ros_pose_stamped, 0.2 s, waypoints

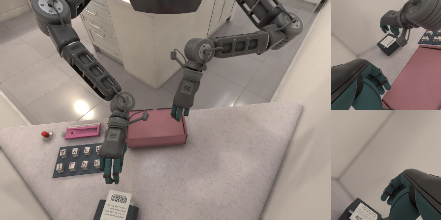R 766 -120 149, 68 -4 -74, 74 -1 68, 34, tips 15 22 124, 23 71 126, 6 71 125, -10 40 66. L 537 72 161, 1 0 -100, -95 32 -1, 36, tips 14 -21 124, 24 -73 125, 6 -73 125, -10 -41 66. Base. Camera 870 33 666, -55 -2 -83, -4 100 0
right_pose: {position: {x: 0.7660, y: -0.1196, z: 0.1485}, orientation: {x: 0.667, y: 0.650, z: 0.244, w: 0.269}}
right_gripper: {position: 0.0341}
right_thumb: {thumb_x: 0.0148, thumb_y: 0.0222, thumb_z: 0.1244}
right_index: {index_x: 0.0234, index_y: 0.0712, index_z: 0.1256}
right_middle: {middle_x: 0.0058, middle_y: 0.0714, middle_z: 0.1254}
right_ring: {ring_x: -0.0099, ring_y: 0.0401, ring_z: 0.0658}
left_pose: {position: {x: 0.5369, y: 0.0722, z: 0.1609}, orientation: {x: -0.584, y: 0.812, z: -0.002, w: 0.005}}
left_gripper: {position: 0.0363}
left_thumb: {thumb_x: 0.0144, thumb_y: -0.0214, thumb_z: 0.1239}
left_index: {index_x: 0.0241, index_y: -0.0728, index_z: 0.1252}
left_middle: {middle_x: 0.0064, middle_y: -0.0726, middle_z: 0.1254}
left_ring: {ring_x: -0.0098, ring_y: -0.0406, ring_z: 0.0660}
base: {forward: 0.0000, left: 0.0000, turn_left: 0.000}

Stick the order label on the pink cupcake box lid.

right_pose: {position: {x: 0.7832, y: -0.1099, z: 0.1510}, orientation: {x: 0.691, y: 0.614, z: 0.247, w: 0.290}}
right_gripper: {position: 0.0345}
right_thumb: {thumb_x: 0.0147, thumb_y: 0.0218, thumb_z: 0.1244}
right_index: {index_x: 0.0234, index_y: 0.0711, index_z: 0.1257}
right_middle: {middle_x: 0.0058, middle_y: 0.0722, middle_z: 0.1254}
right_ring: {ring_x: -0.0099, ring_y: 0.0401, ring_z: 0.0659}
left_pose: {position: {x: 0.5364, y: 0.0713, z: 0.1607}, orientation: {x: -0.583, y: 0.813, z: -0.002, w: 0.005}}
left_gripper: {position: 0.0364}
left_thumb: {thumb_x: 0.0145, thumb_y: -0.0212, thumb_z: 0.1239}
left_index: {index_x: 0.0241, index_y: -0.0726, index_z: 0.1252}
left_middle: {middle_x: 0.0065, middle_y: -0.0725, middle_z: 0.1254}
left_ring: {ring_x: -0.0098, ring_y: -0.0407, ring_z: 0.0661}
base: {forward: 0.0000, left: 0.0001, turn_left: 0.000}
